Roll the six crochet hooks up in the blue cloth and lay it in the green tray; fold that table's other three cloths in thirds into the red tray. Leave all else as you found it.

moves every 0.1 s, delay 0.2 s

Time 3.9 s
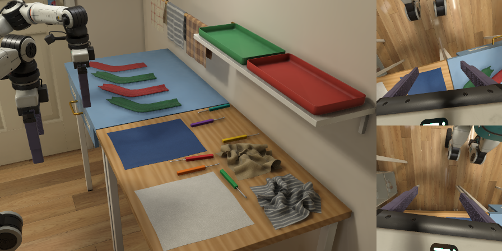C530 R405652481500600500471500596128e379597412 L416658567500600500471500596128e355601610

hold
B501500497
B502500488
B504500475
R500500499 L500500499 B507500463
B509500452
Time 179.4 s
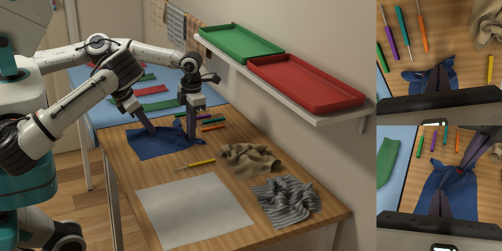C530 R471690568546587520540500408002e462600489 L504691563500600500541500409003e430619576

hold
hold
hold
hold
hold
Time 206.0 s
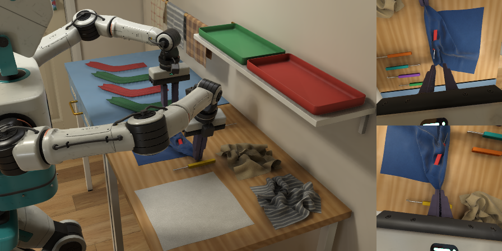C530 R509693532490597523592500540002e481621450 L485677575499600501409500459022e416606601

R494480507502500501500 L496500507486500494500
R493478508502500501500 L495499508486500494503
R492478509503500501500 L495500509486500495500
R491480510503500501500 L495500509486500495500
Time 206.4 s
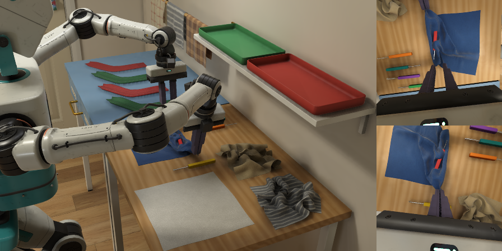C530 R507686534489596526592500540002e480618450 L484677577507599485409500459022e407609613

R488483511503500502500 L495500508486500494500
R484487514503500502500 L495500508486501494500
R483490516504500502500 L496500507486501494500
R482491517505500502500 L497500505487500495500
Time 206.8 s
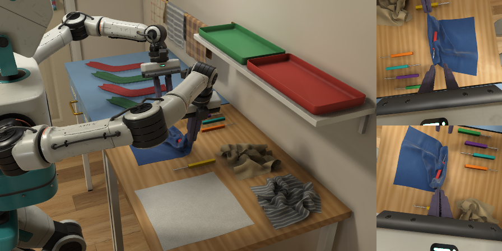C530 R502678539487594530592500540002e480616450 L482677581516592465408500460025e397616624

R481492517505500502500e499495501 L498500503492500497500
R481494516504500502500
R482499515504500502500
R482506515
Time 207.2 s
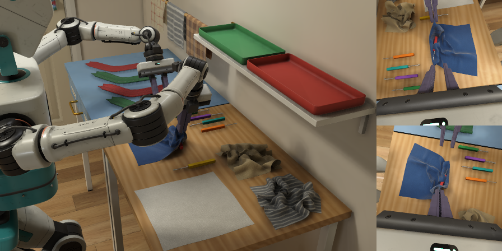C530 R494674546484592536592500540002e480614451 L481677583521585451408500460025e392621628

R483510514503500501500
R483511514503500501500
R484512513503500501500
R484514513503500501500
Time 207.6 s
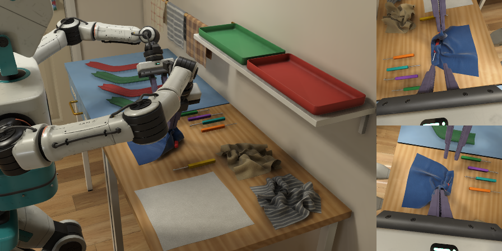C530 R486677553483590540592500540002e480616453 L481677583521585451408500460025e392621628

R485518512503500501500
R486522511503500501500
R488523509503500501500
R490519507502500501510
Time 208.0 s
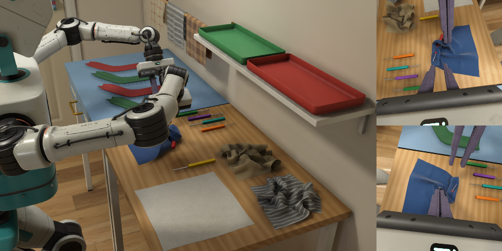C530 R479684558481588544592499540002e481620454 L481677583521585452408500460025e392621628

R494511504501500501507
hold
hold
R500500500500500500508
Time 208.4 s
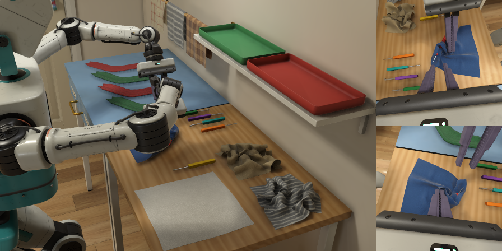C530 R475691561480586546592500540008e481623455 L481677583521585452408500460025e392621628

hold
hold
hold
hold
hold
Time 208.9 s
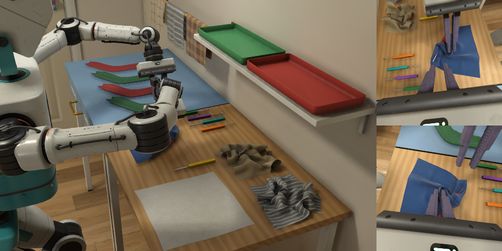C530 R475691561480586546592500540016e481623455 L481677583521585452408500460025e392621628

hold
hold
hold
hold
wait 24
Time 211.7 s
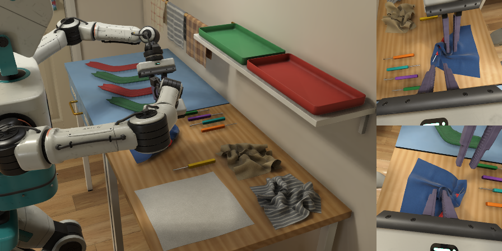C530 R475691561480586546592500540016e481623455 L481677583521585452408500460025e392621628

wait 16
R501499499500500500503
R503495497498500499503
R505489495496500498504
R506484493496500498500 L500502500501500501500
R508482490496500498500 L500503499503500501500
R510484488496500499500 L500504498503500501500
